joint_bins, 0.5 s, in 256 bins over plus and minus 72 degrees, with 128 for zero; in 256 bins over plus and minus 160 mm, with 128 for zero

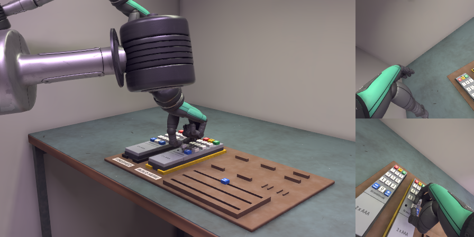R joints 111 42 -109 98 60 -57 73, 618 -131 47, 0 5 -100, 100 -4 0, 3, tips 18 33 107, 19 57 108, 7 45 65, -10 42 58, -21 41 53. L joints 116 24 -80 61 71 -80 37, 701 126 280, 0 0 -100, -100 0 0, 96, tips 15 12 123, 21 -106 124, 4 -106 125, -13 -107 122, -28 -104 102. Torso joints 181. Base. Camera -55 -800 378, 67 69 -26, 71 -70 -1

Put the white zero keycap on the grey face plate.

126 132 130 129 129 133 128 0 128 128 128 128 128 128 128 128 128 128 128 128 128 128 128 128 128 128 128 128 128 128 255 128 128 128 128 128 128 128 128 128 128 128 128 128 128 128 128 128 128 128
